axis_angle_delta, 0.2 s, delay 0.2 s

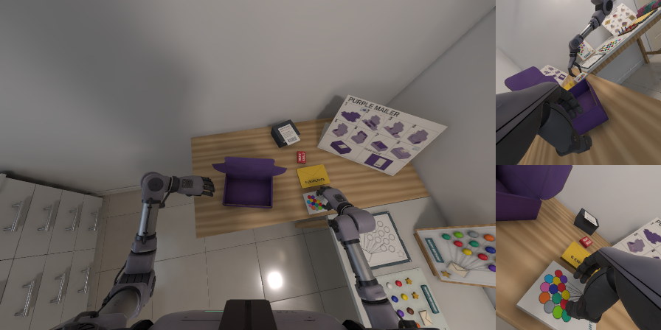R 348 -358 47, 4 1 -100, 98 21 4, 42, tips 15 19 124, 23 75 125, 5 75 125, -13 75 122, -34 76 110. L 363 192 121, 1 -26 -96, -3 96 -26, 42, tips 15 -19 125, 23 -75 126, 5 -75 125, -13 -75 122, -34 -76 109. Base. Head 0 69. Camera 216 0 856, 36 0 -93, 0 -100 0

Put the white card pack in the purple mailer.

right position: 0.0 0.0 0.0; gripper: 9.6; thumb: 0.1 -5.3 -1.3; index: 0.6 5.5 -1.9; middle: 0.0 5.3 -1.6; ring: -0.4 4.3 -1.0; little: -0.8 3.6 -1.4
left position: 0.0 0.0 0.0; gripper: 4.2; thumb: 0.0 0.0 0.0; index: 0.0 0.0 0.0; middle: 0.0 -0.1 0.0; ring: 0.0 0.0 0.0; little: 0.0 0.0 0.0
base: 0.0 0.0 0.0
head: -0.1 0.0
